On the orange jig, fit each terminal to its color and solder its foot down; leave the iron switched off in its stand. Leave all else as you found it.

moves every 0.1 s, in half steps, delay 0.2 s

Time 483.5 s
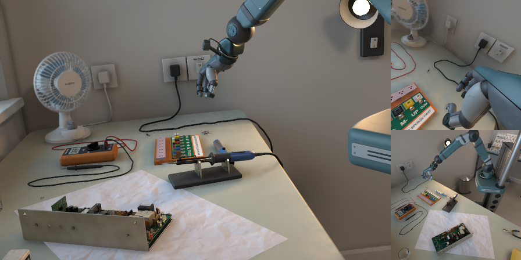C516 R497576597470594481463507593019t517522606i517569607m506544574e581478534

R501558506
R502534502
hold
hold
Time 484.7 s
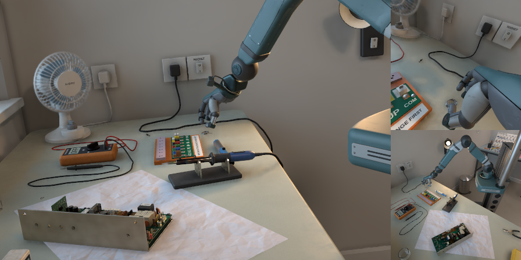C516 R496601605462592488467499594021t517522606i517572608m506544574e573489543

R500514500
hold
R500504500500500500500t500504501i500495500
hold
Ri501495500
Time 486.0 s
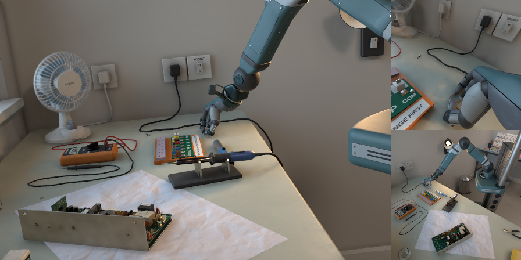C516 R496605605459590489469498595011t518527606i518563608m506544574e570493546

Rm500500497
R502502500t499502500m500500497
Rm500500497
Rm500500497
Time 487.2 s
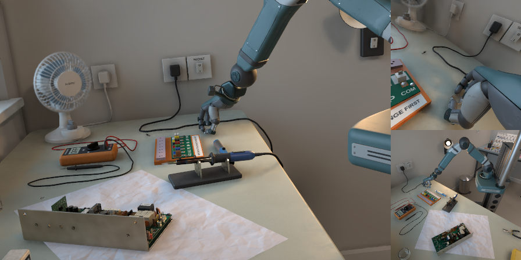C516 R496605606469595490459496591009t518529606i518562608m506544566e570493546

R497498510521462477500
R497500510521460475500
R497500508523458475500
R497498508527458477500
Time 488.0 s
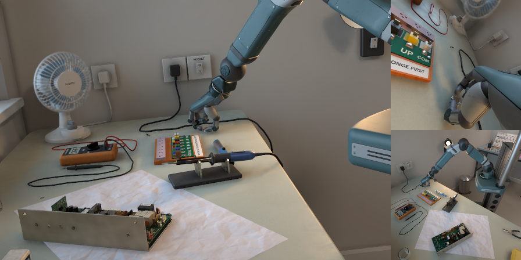C516 R496605611506598519413496549009t518529606i518561608m506544567e569495546

R499500508536464489500
R499500506536466491500
R499500506537470493500
R499498506535474496500
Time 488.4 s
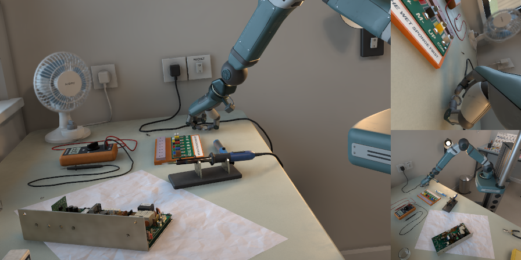C516 R496604614507589545402497520009t518529606i518561608m506544567e568495546

R499500504533478496500
R501502504529482498500
R501500504524488499500
R502500502514494500500
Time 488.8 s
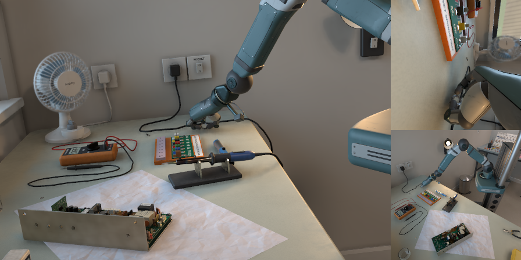C516 R495603616499573568400500499009t518529606i518561608m506544567e567495545

R500500500
hold
R500500500500500500500
Ri500498500m500500501
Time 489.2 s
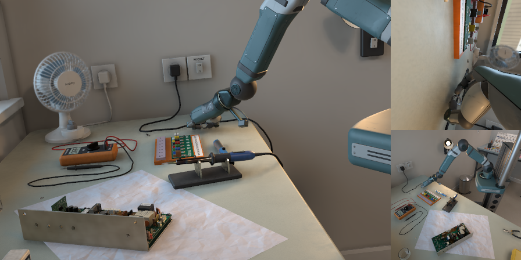C516 R495603617495565576400501493009t518529606i518561608m506544567e567496546

Ri500499500m500500501
Rt500499500i500501500m500500499
Rt500496501i500503499m500500499
Rt499494501i499506500
Rt499493501i499510500m500500503
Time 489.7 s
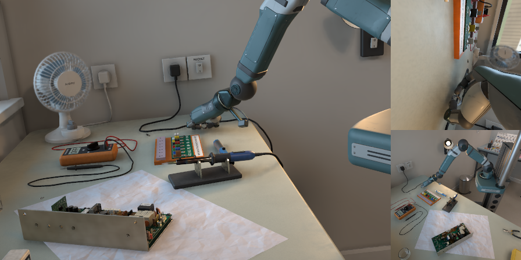C516 R495603617495565576400501493009t518529606i518561608m506544568e567496546

Rt499496500m500500505
Rm500500506
hold
hold
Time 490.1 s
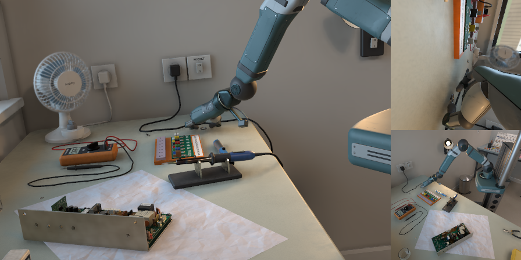C516 R495603617495565576400501493020t517521607i517570608m506543569e567496546

R500498500m500500501
R500486500
R500472500498502500500m500500501
R500458500488506498500
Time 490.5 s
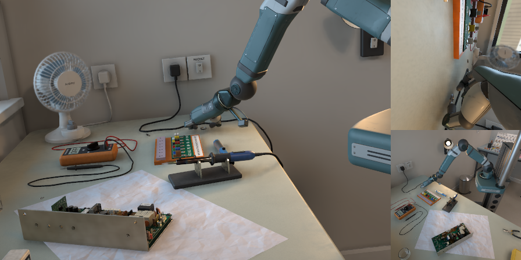C516 R495603617495565576400501493021t517521607i517572608m506543573e567496546

R500450502476512497500
R500444502468516496500
R500444502466518496500
R500456502474516497500
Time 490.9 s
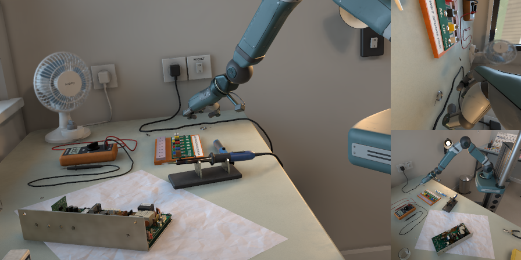C516 R495594616500574568400501499021t517521607i517572608m506543574e570491543

R500472502484510498500
R500486500492506499500
hold
hold
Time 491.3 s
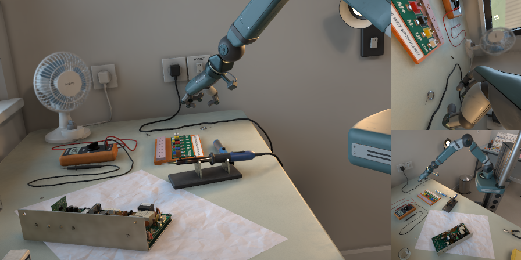C516 R496586616508583555400504508021t517521607i517572608m506543574e573487541

hold
R500502502496506503500t500501500i500499500
R499506504489514509500
R499512504480526516500
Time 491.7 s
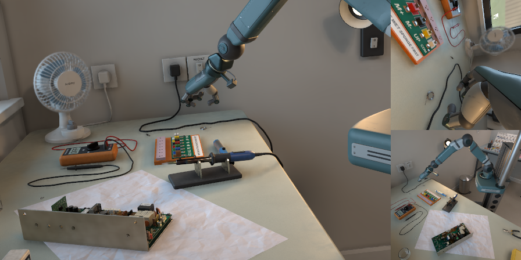C516 R496586616508584553401504510021t517521607i517572608m506543574e573487541

R499518506473538523500
R501520508468544526500
R501522508466548528500
R501522508466550528500
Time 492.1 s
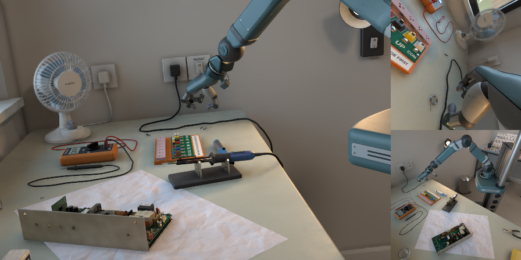C516 R496589617507593536406494532020t517522607i517571608m506543574e573488543

R501524506466550528500
R503524506466550530500
R503524506466550530500
R503524506468548528500
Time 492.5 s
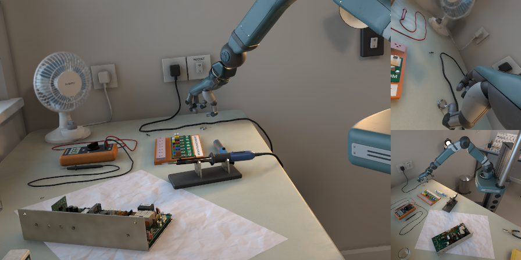C516 R495594617494599510427489567020t517522607i517571608m506543574e572491546

R503524506470546526500
R503526504477536519500
R502530502486522512500
R502530502493510507500
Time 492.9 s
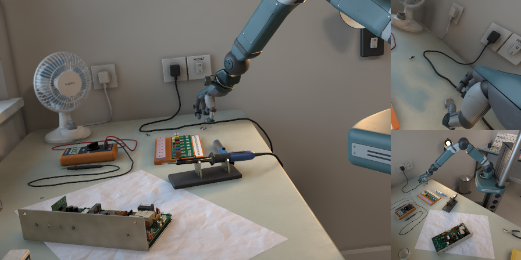C516 R495600618474596492457496590020t517522607i517571608m506543574e572494548

R502526500t500505500i500495500
R500514500500500500500
R500504500i501495500
Ri501495500
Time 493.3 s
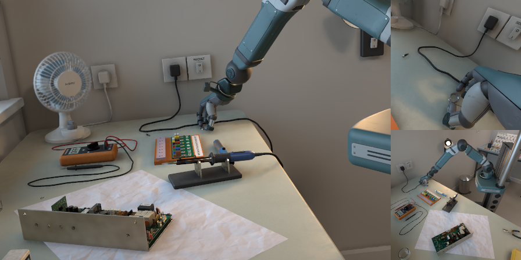C516 R495605618469595490464498593017t517524607i517569608m506543574e570498551

Rt500502500i500495500
Rt500502500i500495500
Rt500501500i500499500
Rt500501499i501498499m500500499
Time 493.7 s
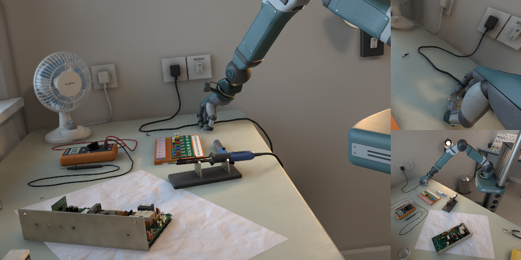C516 R495605618469595490464498593011t517527607i518563608m506543574e570498551

Rt500503499i501497498m500500497
hold
Rt500503499i501495498m500500497
Rm500500497
hold
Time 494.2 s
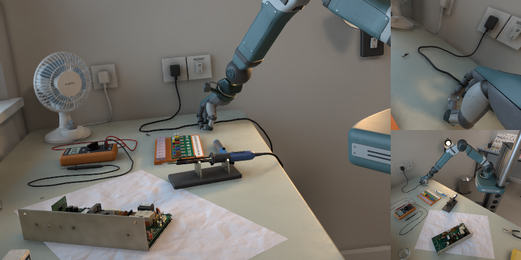C516 R495605618469595490464498593011t518528607i518564608m507544572e570498551

Rm500500497
R500492500
R500482500502498498500m500500497
R500482500505490495500t499501498i500496498
R498490498510482487500t499501499
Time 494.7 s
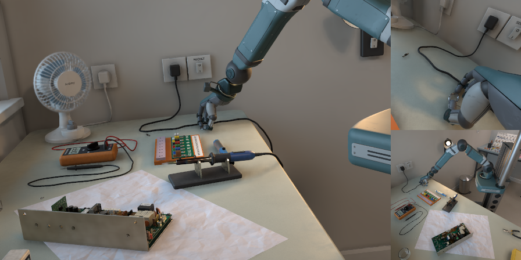C516 R495605618470595490464498593011t518528607i518564608m507544568e570498550

R497496496516470482500m500500501
R499496492523460477500
R499496492526456473500
R499498492524456473500
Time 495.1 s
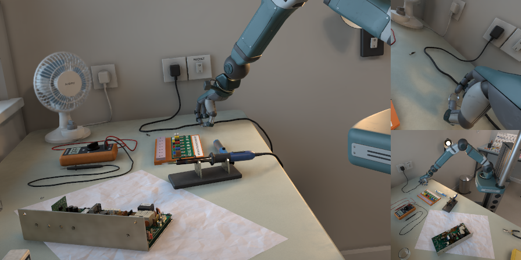C516 R495602617479598494451495587011t518528607i518564608m507544566e570496549

R499500492524456473500
R499500492524454473500
R499500490526454473500
R499500490525456475500
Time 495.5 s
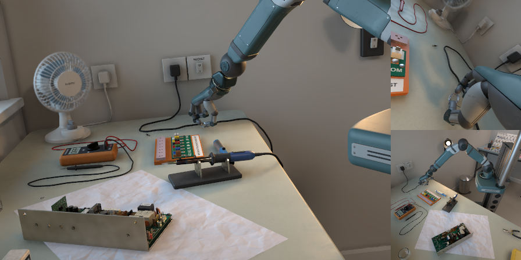C516 R496602616499600509423494564011t518528607i518563608m507544567e570496548

R499500492521462479500
R501500494516468482500
R501506496511480489500
R500512498505490495500
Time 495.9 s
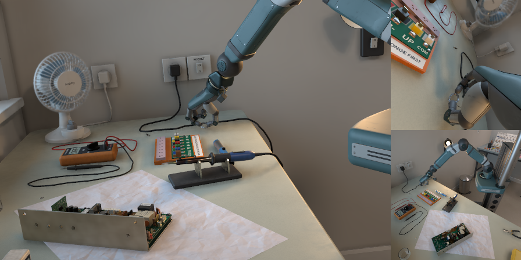C516 R496602615512595529406501535011t518528607i518563608m507544567e569495547

R500510498
hold
hold
hold
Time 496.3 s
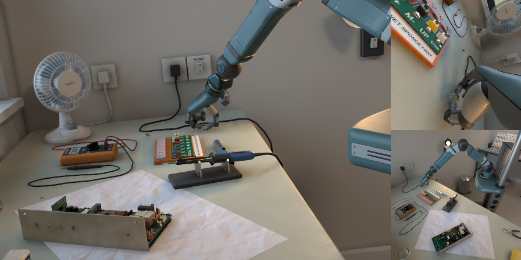C516 R496603615514593535403505525011t518528607i518563608m507544567e568496547

Ri500497499m500500501
Rt500500499i500499500m500500501
Rt500499500i500501500m500500499
Rt500496501i500503500m500500499
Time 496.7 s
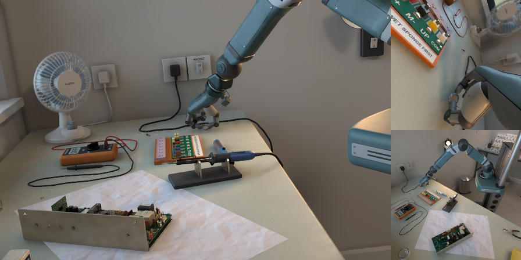C516 R496603615514593535403505526011t518528607i518563608m507544567e568496547

Rt499494502i499506500
Rt499495500i499507500m500500503
Rt499498499m500500505
Rm500500506
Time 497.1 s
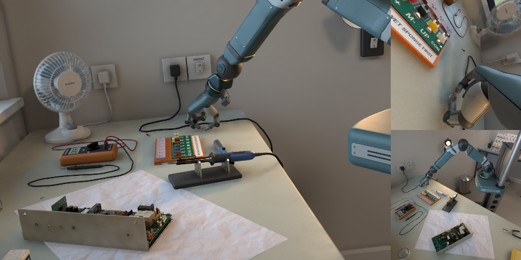C516 R496604615514593535403505526014t518525607i518565608m507544567e568496547

R500498500
R500486500m500500503
R500468500502498500500
R502450500510494503500
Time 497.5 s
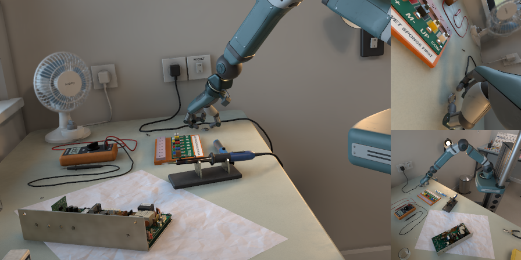C516 R496603615514593535403505526020t516522607i517571608m507543573e568496547

R502436502517490506500
R500428502523486507500
R500430502525486507500
R500446502522488505500
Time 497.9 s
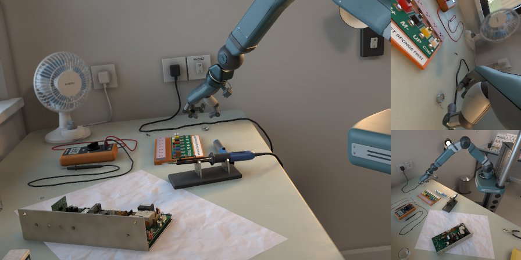C516 R496593615510590542402501522020t516522607i517571608m507543574e571490543

R500466502514492502500
R500484502
hold
hold
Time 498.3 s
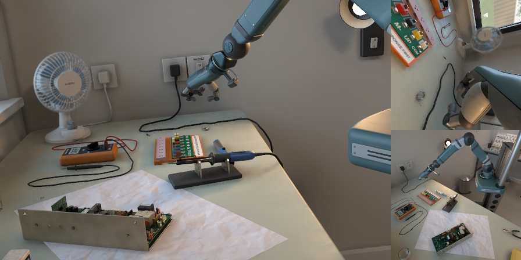C516 R496581616503583556401495513020t516522607i517571608m507543574e576484539

hold
Rt504502501i500503501m500500501
Rt526515503i499520507m499499515
Rt544534496i501541507m497529545
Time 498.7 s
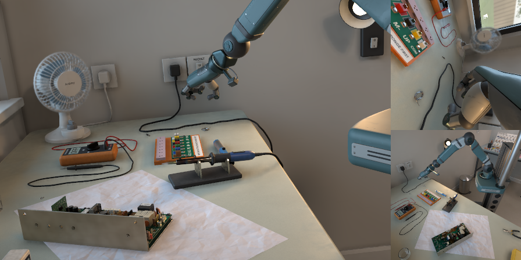C516 R496581616502583556401495512020t516522607i517571608m507543574e576484539

Rt546552482i504558495m497581544
Rt524560469i508547487m499602515
Rt499552468i509530482m501579487
Ri507512489
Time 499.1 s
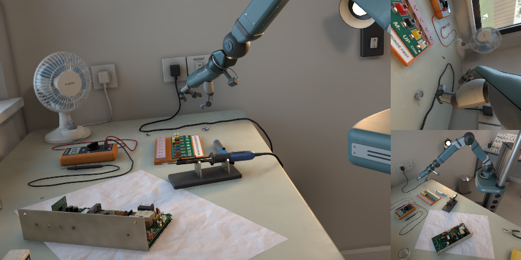C516 R496581616502583556401495512025t559551606i517612616m504570620e576484539

Rt493512491i502502498m500508493
Rt496496504i495478518m499480512
Rt494480512i491444529m499432515
Rt483466513i492419522m501404483
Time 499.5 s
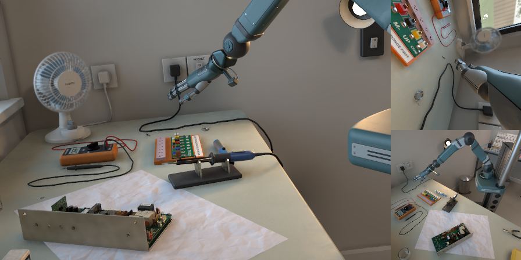C516 R496581616502583556401495512029t562600575i526641599m504647608e576484539

Rt470456504i496433509m503422455
Rt469461495i500460498m502463452
Rt479475494
Rt489488495i500496499
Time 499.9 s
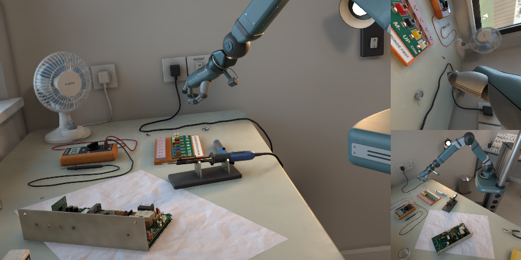C516 R496581616502583556401495512000t544571588i516566628m505552600e576484539

Rt497497499i500498500
R502496502501502504500t498498498i501496499
R503490508505504509500
R503478521508506515500
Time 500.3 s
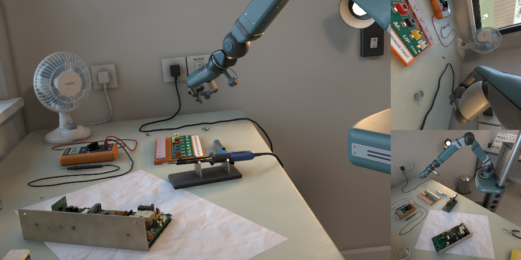C516 R496581616502583556401495512000t523546581i516552626m506544574e576484539

R505466537515510524500t499499500
R510454550520512535500
R513446558523514543500
R512442564526514546500
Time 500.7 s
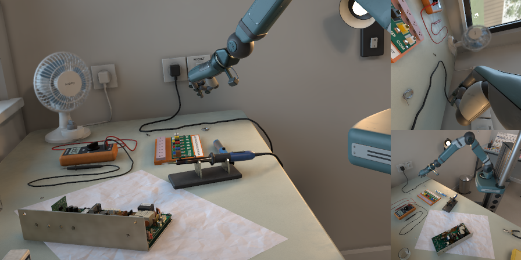C516 R496576621496579562403482516000t521545580i517548625m506544574e578483539

R511442568528514548500
R511444568528512546500
R509452570527510542500
R507472573522508533500
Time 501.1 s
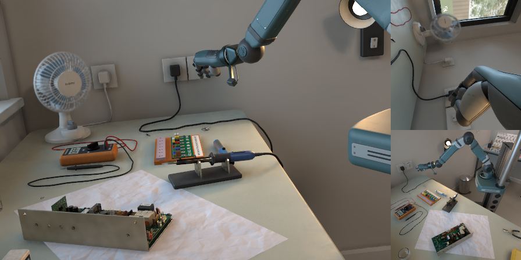C516 R498564633481564574415452520000t521544580i518548625m506544574e579484543

R502500579516508520500
R499514570509506509500
R496516550504504503500
R498510528
